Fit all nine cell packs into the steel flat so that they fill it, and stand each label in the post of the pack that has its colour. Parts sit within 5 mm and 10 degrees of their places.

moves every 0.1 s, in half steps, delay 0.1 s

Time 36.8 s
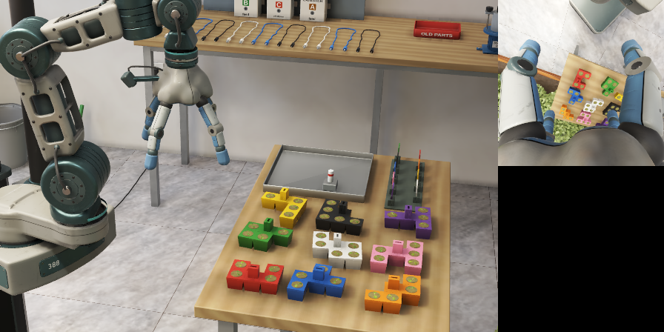C526 R468654592500600500559500581160t500407658i593500658m500593658r407500658e399610599

hold
B500500502
B500500507
B500500516
B500500525
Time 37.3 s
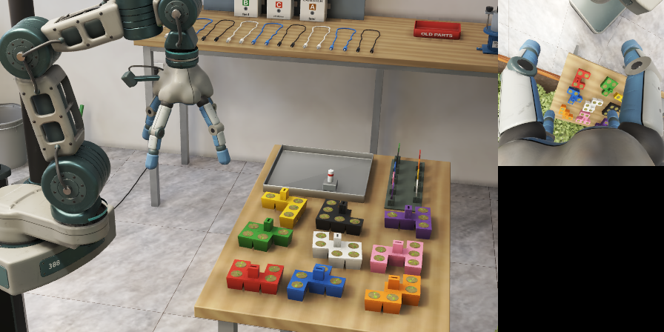C526 R468654593500600500558500581160t500407658i593500658m500593658r407500658e399610599

B500500532
B500500538
B500500545
R500500503 B500500551
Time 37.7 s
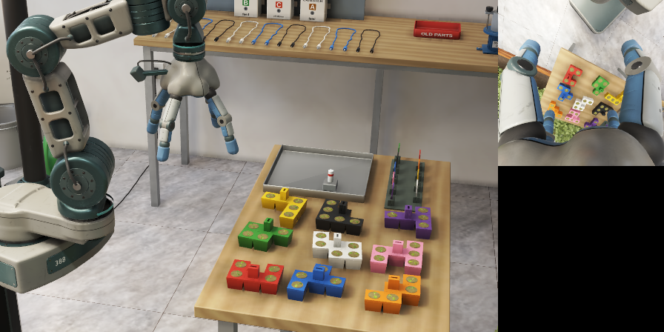C526 R471654604500600500550500587160t500407658i593500658m500593658r407500658e401610602

B500500557
B500500562
B500500567
B500500572
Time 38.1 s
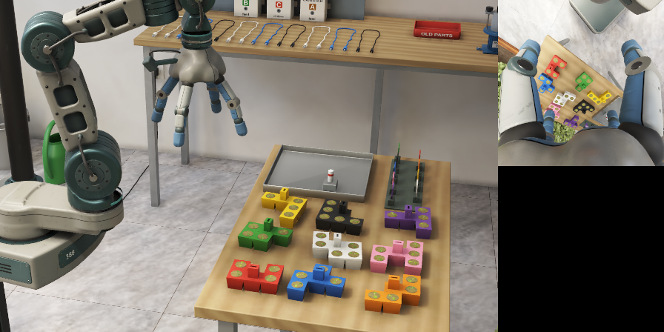C526 R473655623500600500534500594160t500407658i593500658m500593658r407500658e405610609

B500500576
B500500579
B500500581
B500500583
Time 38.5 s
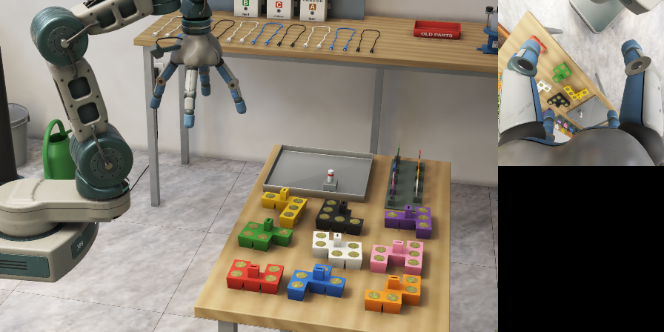C526 R471655648500600500511500599160t500407658i593500658m500593658r407500658e408609618

B500500584
B500500584
B500500584
B500500583
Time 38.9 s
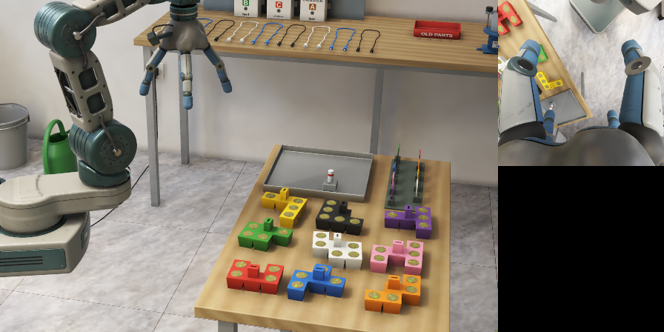C526 R462655674500600500486500599160t500407658i593500658m500593658r407500658e408609629

B500500581
B500500578
B500500575
B500500571
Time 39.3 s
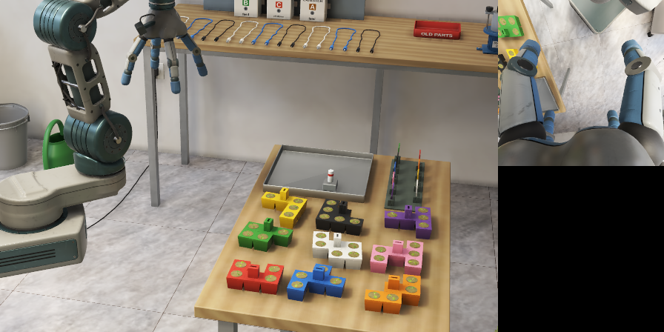C526 R447655696500600500462500593160t500407658i593500658m500593658r407500658e406609639

B500500566
B500500560
B500500555
B500500549
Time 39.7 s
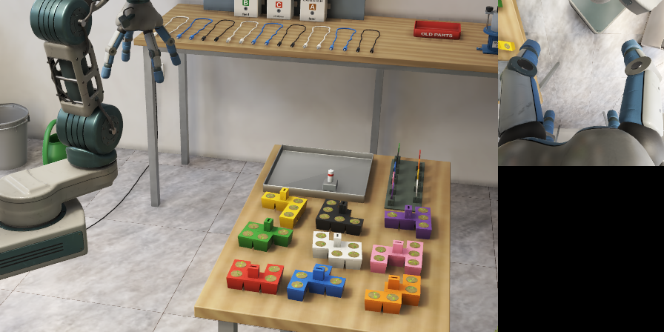C526 R432655710500600500445500584160t500407658i593500658m500593658r407500658e403609647

B500500542
B500500535
B500500528
R501500498 B500500521
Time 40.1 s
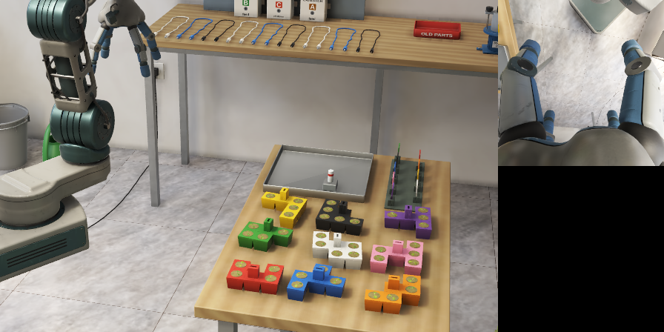C526 R421654718500600500435500576160t500407658i593500658m500593658r407500658e399610652

B500500513
R503500500
B505500501
B513500499
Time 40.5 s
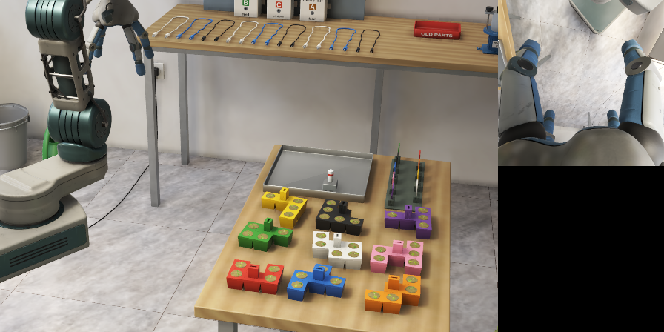C526 R419654719500600500433500574160t500407658i593500658m500593658r407500658e398610653

B524500500
B533500500
B542500500
B550500500
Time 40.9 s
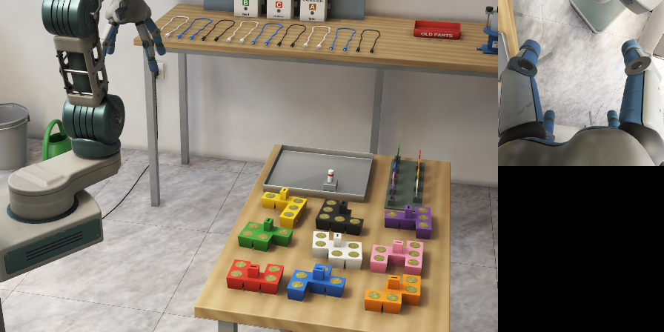C526 R427654727500600500433500574160t500407658i593500658m500593658r407500658e405610660

B557500500
B562500500
B565500500
B567500500
